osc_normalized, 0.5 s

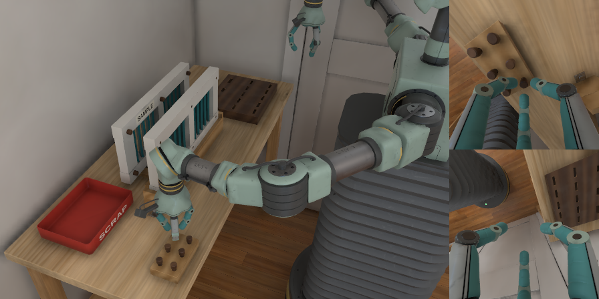R 393 -270 269, 0 0 -100, 64 -77 0, 62, tips 0 -39 147, 33 19 146, -34 20 147. L 549 460 29, 0 1 -100, 100 1 0, 26, tips 0 21 147, 18 -10 147, -18 -10 147. Base. Camera 181 1078 847, 28 -74 -61, -93 -37 2

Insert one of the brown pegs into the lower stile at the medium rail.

[0.000, 0.000, 0.000, 0.000, 0.000, 0.000, 0.13, 0.000, 0.000, 0.000, 0.000, 0.000, 0.000, 0.000, 0.000, 0.000, 0.002, -0.002, -0.045, 0.000, 0.000, 0.000, 1.00, 0.000, -0.061, -0.001, -0.065, 0.035, 0.000, 0.065, 0.035, 0.000, 0.000, 0.000, 0.000]
